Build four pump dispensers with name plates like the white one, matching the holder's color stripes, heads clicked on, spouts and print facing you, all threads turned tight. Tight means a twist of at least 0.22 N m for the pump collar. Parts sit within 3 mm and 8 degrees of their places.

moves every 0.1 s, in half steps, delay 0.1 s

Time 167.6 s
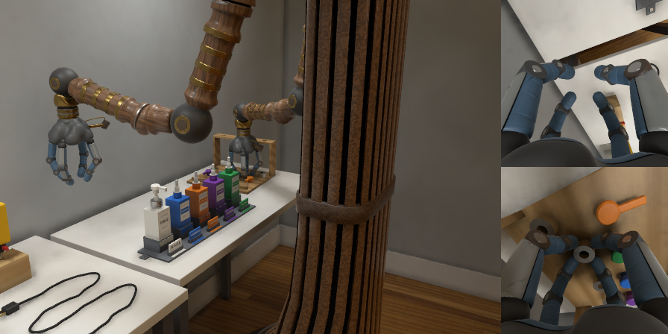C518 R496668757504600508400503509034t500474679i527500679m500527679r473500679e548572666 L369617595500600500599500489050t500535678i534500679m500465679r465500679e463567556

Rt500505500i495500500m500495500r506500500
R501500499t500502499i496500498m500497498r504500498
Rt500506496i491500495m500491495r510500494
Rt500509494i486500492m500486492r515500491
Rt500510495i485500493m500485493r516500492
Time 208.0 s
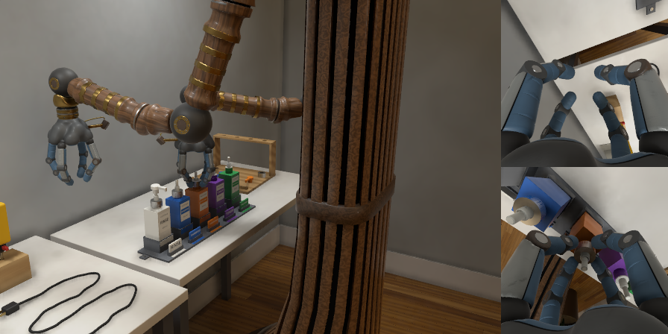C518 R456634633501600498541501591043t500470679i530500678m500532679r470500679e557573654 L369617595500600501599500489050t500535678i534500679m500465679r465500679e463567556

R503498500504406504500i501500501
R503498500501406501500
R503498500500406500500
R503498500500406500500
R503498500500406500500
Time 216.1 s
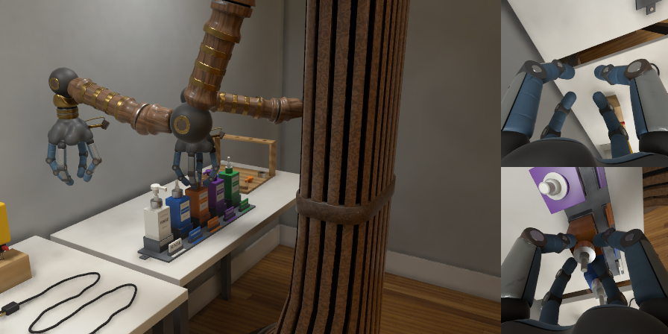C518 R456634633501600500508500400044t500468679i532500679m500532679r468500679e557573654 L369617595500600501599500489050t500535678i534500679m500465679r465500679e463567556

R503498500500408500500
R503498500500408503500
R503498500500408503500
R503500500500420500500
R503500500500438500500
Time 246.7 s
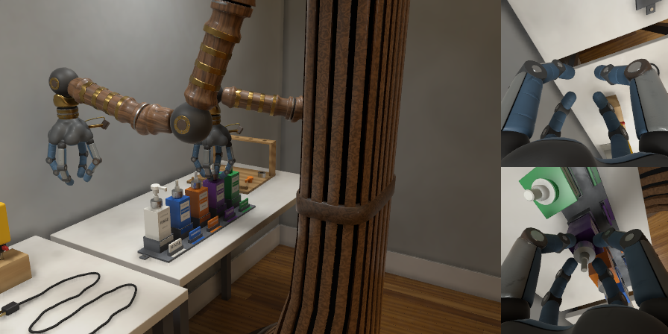C518 R469634654501600500493500400045t500468679i532500679m500532679r468500679e572573653 L369617595500600501599500489050t500535678i534500679m500465679r465500679e463567556

R503498500500406500500
R503500500499408501500
R501500501499422501500
R503498500501440501500
R503498500501466501500
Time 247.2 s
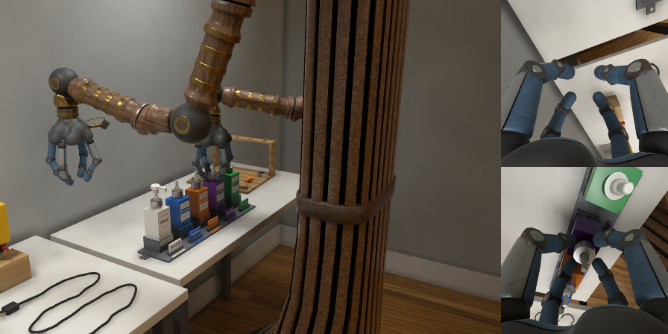C518 R469634654500600500566500425045t500468679i532500679m500532679r468500679e573573654 L369617595500600501599500489050t500535678i534500679m500465679r465500679e463567556

hold
hold
R503500500500502500500t500502500i497500500m500498500r502500500
R503500500500504500500t500505500i494500500m500495500r505500500
R503498500500506500500t500505500m500495500
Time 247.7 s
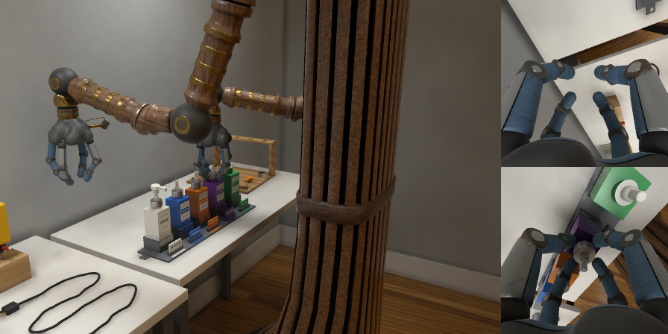C518 R469634654500600500568500427041t500470679i530500679m500531679r470500679e573573654 L369617595500600501599500489050t500535678i534500679m500465679r465500679e463567556

R503498500500510500500t500505500i494500500m500494500r505500500
R501498501500528500500t500505500i494500500m500494500r505500500
R501500501500548500500t500505500i494500500m500494500r505500500
R503500500500570500500t500502499i495500498m500496498r504499498
R503500500500588500500t500506496i489500494m499490494r509499495
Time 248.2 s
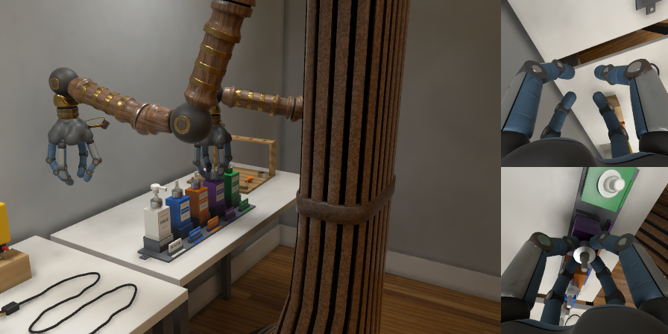C518 R469634654500600500537500407031t500475680i525500681m501526680r474501680e572573654 L369617595500600501599500489050t500535678i534500679m500465679r465500679e463567556

R503502500500596500500t500510494i484501490m499484491r515499491
R501500501500596500500t500511494i483501490m499483491r517499491
R503498500500596500500m499484492r516499492
R503498500500596500500
R503500500500596500500
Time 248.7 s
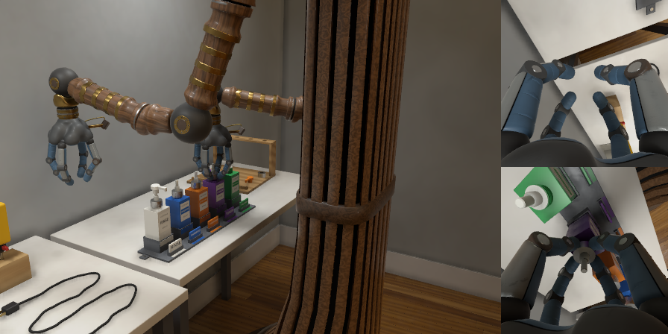C518 R469634654500600500448500415029t500476678i524500679m501524679r475500678e573573651 L369617595500600501599500489050t500535678i534500679m500465679r465500679e463567556

R503500500500596500500
R501498501500598500500
R501498501500598500500
R503498500500596500500
R503500500500596500500
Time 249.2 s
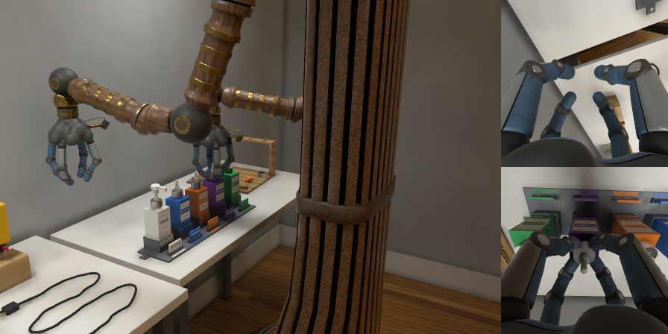C518 R469634654500600500400500491029t500476678i524500679m500524679r475500678e573572649 L369617595500600501599500489050t500535678i534500679m500465679r465500679e463567556

R503500500500596500500
R503498500500596500500
R503498500501596501500
R503500500501596501500
R503500500499596501500
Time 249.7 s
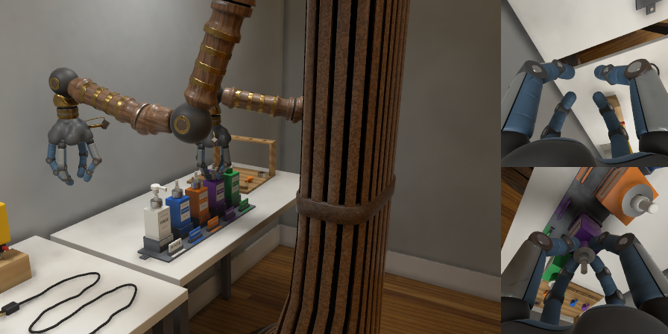C518 R469635654500600500434500575029t500476678i524500679m500524679r475500678e573572646 L369617595500600501599500489050t500535678i534500679m500465679r465500679e463567556

R501498501499596501500
R501498501500596500500
R503500500500596500500
R503500500500598500500
R503498500500594500500i483504492m496484492r515496493
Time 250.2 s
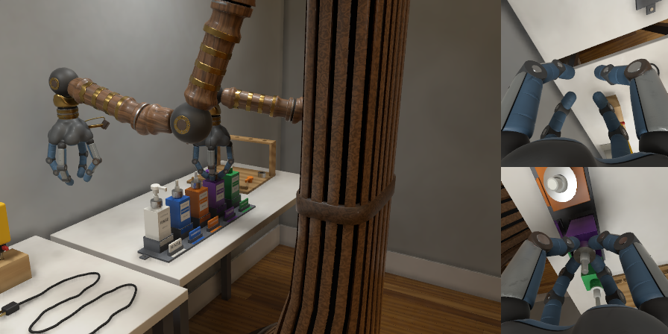C518 R469635654500600500521500598029t500476678i524496679m505524678r476504678e572572644 L369617595500600501599500489050t500535678i534500679m500465679r465500679e463567556

R503500500500578500500i483507492m492484492r514493493
R504500502500560500500i485512492m489485492r515488492
R504498502501534501500i486515493m487486493r516484492
Ri487516493m485486493r516483492
hold
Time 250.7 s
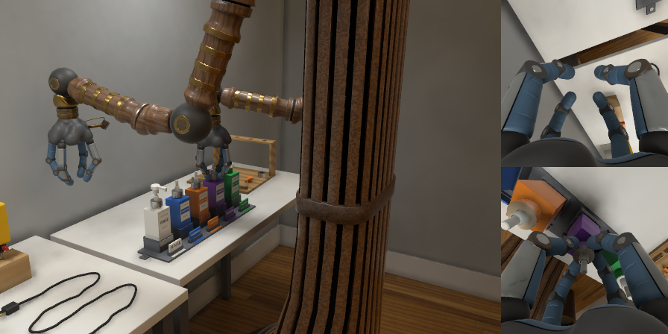C518 R468635654500600500561500579029t500475679i523497679m505523678r475507678e572572642 L369617595500600501599500489050t500535678i534500679m500465679r465500679e463567556

hold
R503500500500500500500t500509496i489508494m492489495r512496494
Rt500503498i496502498m498496498r504497498
R503498500500498500500t500499500i500499500m501500500r500501500
R503496500500494500500t500499500i501499500m500501500r499500500
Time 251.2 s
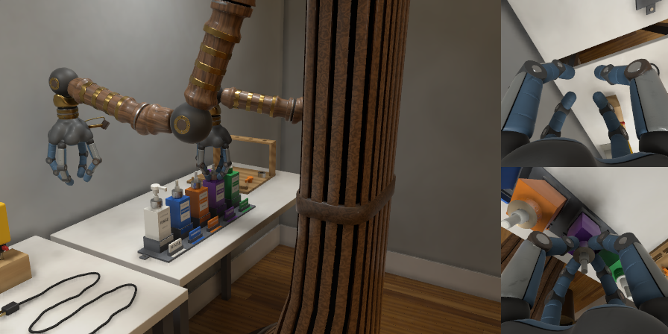C518 R469635654500600501559499581031t500474679i524498679m503524679r474504679e572572642 L369617595500600501599500489050t500535678i534500679m500465679r465500679e463567556

R503494500499476501500t500498500i501500500m500502500r498500500
R503492500499454501500t500498500i502500500m500502500r498500500
R503490500500434500500t500495499i507501499m499506499r495499499
R503490500500418500500t500495500m498506500r495498500
R503490500500412500500i505502500r496497500
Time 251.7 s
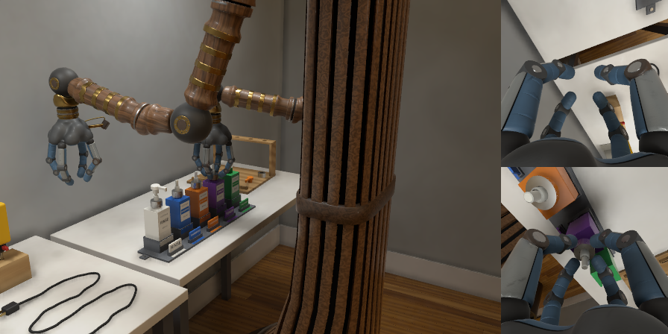C518 R469633654500600500512500599042t500468679i530498678m502530678r469503678e572572644 L369617595500600501599500489050t500535678i534500679m500465679r465500679e463567556

R501488501500412500500m498503500
R501488501500412500500m498501500
R501490501500410500500m499501500
R503490500500410500500
R503488500500412500500r500499500
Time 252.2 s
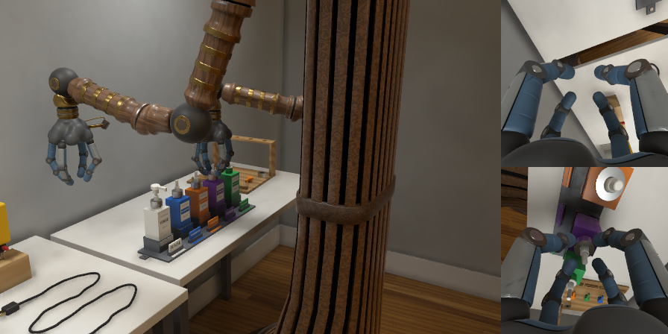C518 R469630654500600500432500574046t500467679i532500679m500532678r467501679e572572647 L369617595500600501599500489050t500535678i534500679m500465679r465500679e463567556

R501488501500412500500
R501490501500410500500
R503490500500410500500
R503490500500412500500
R503488500500412500500
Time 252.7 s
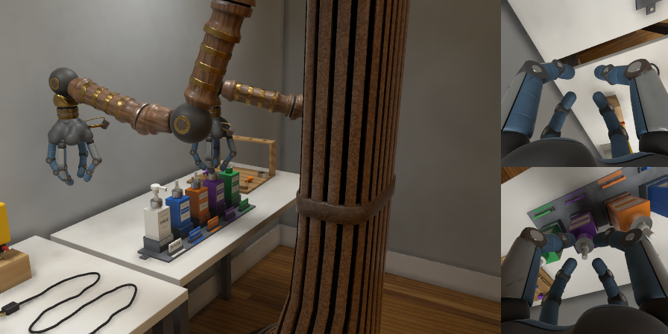C518 R469627654500600499400500496046t500467679i532500679m500533678r467500679e572572649 L369617595500600501599500489050t500535678i534500679m500465679r465500679e463567556

R503488500500412500500
R503490500500410500500
R503490500500410500500
R503490500500412500500
R503490500501412501500
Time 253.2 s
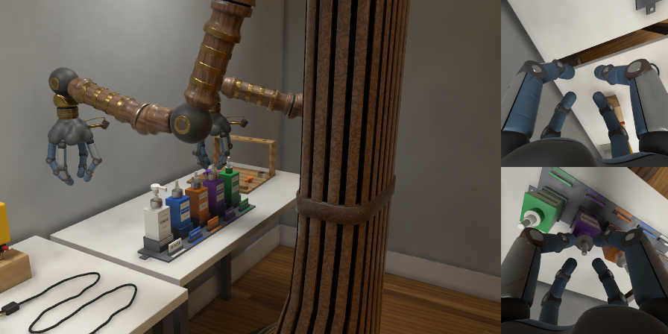C518 R469624654500600499438500421046t500467679i532500679m500533678r467500679e571573651 L369617595500600501599500489050t500535678i534500679m500465679r465500679e463567556

R503488500501412501500
R503488500500412500500
R503488500500410500500
R501490501500414500500
R501488501500432500500
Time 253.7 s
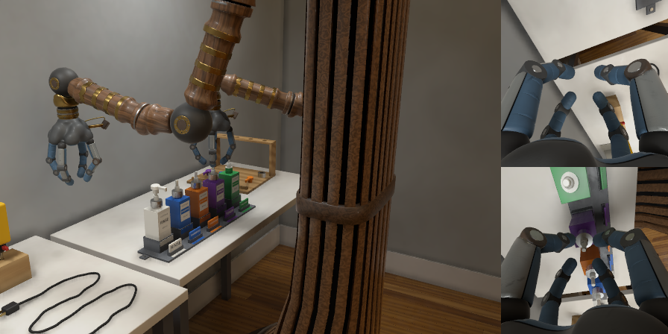C518 R469621654500600499519499402046t500467679i532500679m500533678r467500679e571573653 L369617595500600501599500489050t500535678i534500679m500465679r465500679e463567556

R505484509501454501500
R512474536501490501500
R518468568501524504500
R524478595501544504500
R530496610501554504500
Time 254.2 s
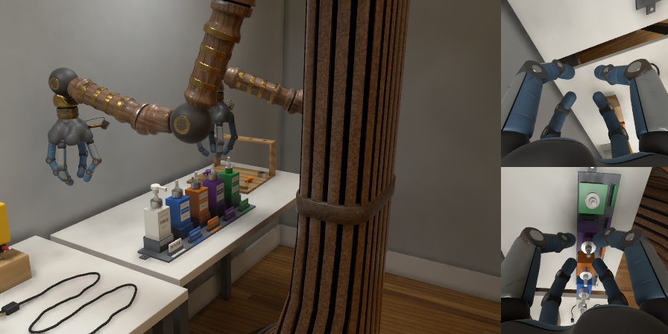C518 R472615668498600501520501402046t500467679i532500679m500533678r467500679e573573653 L369617595500600501599500489050t500535678i534500679m500465679r465500679e463567556

R534514614503562506500
R537526611505568506500
R544540602508574506500
R551552595508578506500
R554558589510580505500
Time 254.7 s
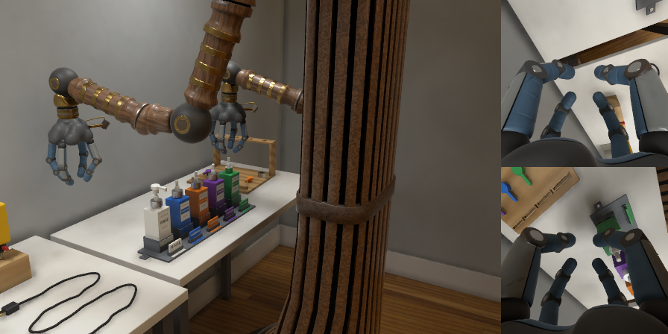C518 R482624698495600507455504411046t500467679i532500679m500533678r467500679e579572650 L369617595500600501599500489050t500535678i534500679m500465679r465500679e463567556

R556560585511580503500
R556562585510576502500
R556564585510570502500
R556564585508562500500
R556564585507556499500
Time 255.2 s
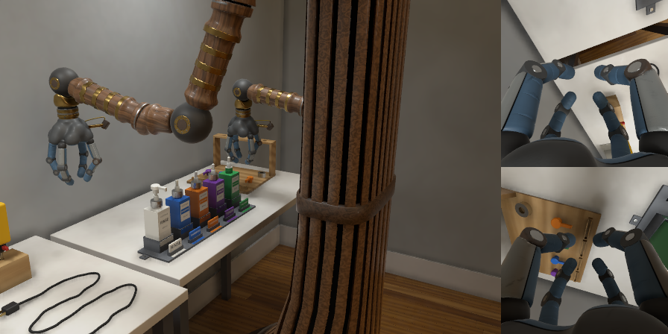C518 R498642722502599516408508461046t500467679i532500679m500533678r467500679e579572647 L369617595500600501599500489050t500535678i534500679m500465679r465500679e463567556

R556562585507548499500
R554562584507540499500
R548556573506530500500
R541548563504520499500
R531538553
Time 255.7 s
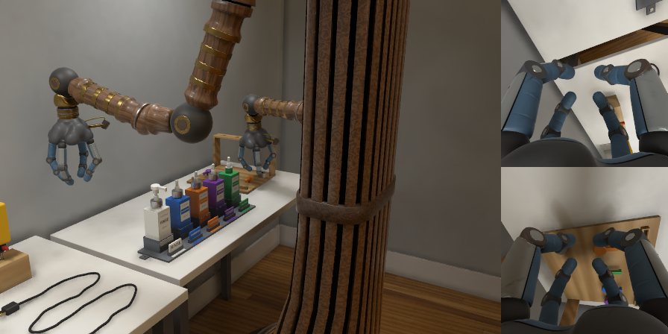C518 R512658744509598517401510496046t500467679i532500679m500533678r467500679e571573652 L369617596500600500599500489050t500535678i534500679m500465679r465500679e463567556

R520528539503502500500
R512516519
hold
hold
hold
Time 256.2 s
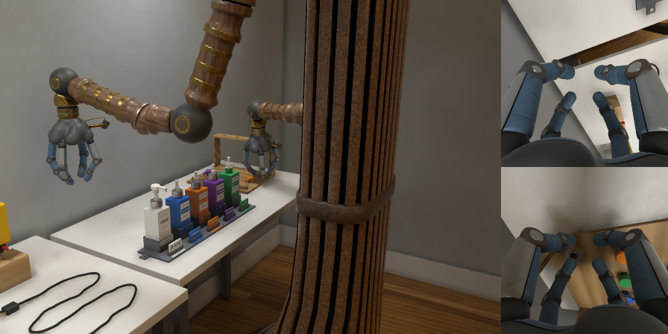C518 R515662750509598518401510497046t500467679i532500679m500533678r467500679e568573654 L369617595500600500599500489050t500535678i534500679m500465679r465500679e463567556

hold
R500498500
R500498500
R499498499
R499498499
hold
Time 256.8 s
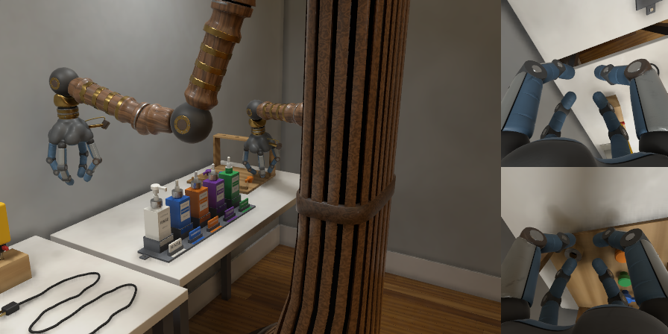C518 R514662750510598519401510497046t500467679i532500679m500533678r467500679e568573654 L369617596500600500599500489050t500535678i534500679m500465679r465500679e463567556

hold
R504512504
R505524509
R504522504
R503514500
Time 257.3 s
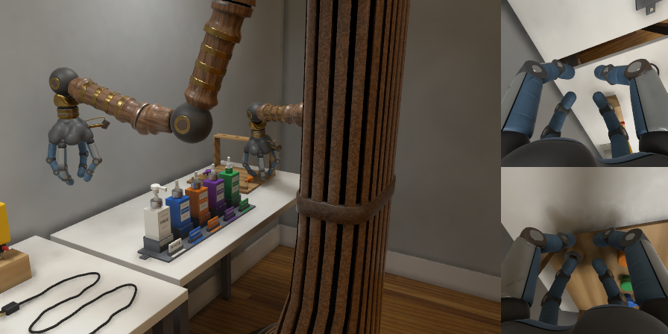C518 R515666751510598518401510497046t500467679i532500679m500533678r467500679e567573655 L369617596500600500599500489050t500535678i534500679m500465679r465500679e463567556

hold
R500502497
R496500493r499501501
R492500491
R490500490
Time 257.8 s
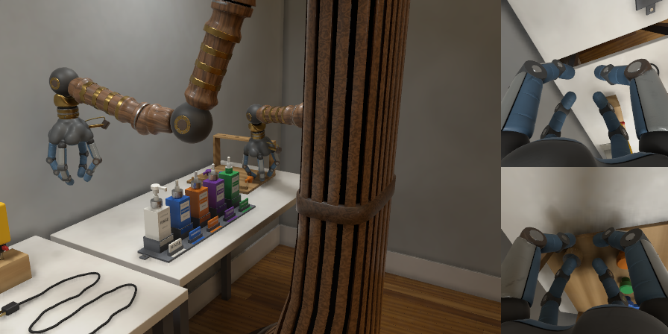C518 R514667750510598519401510497046t500467679i532500679m500533678r467499679e567573655 L369617595500600500599500489050t500535678i534500679m500465679r465500679e463567556

R489500488
R489500488r500502500
R489500488
R488500490
R489500491r501502499
